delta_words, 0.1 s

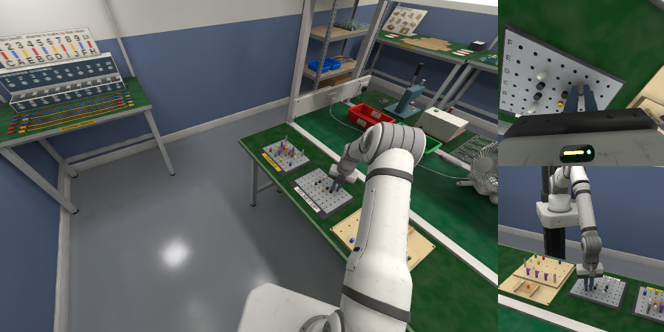R 413 767 597, 0 100 -1, 88 0 -48, 11. Base. Camera 1551, 0 72 70, 100 0 0

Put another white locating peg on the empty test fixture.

R down 1 tipaway 0 open 15 B500500500
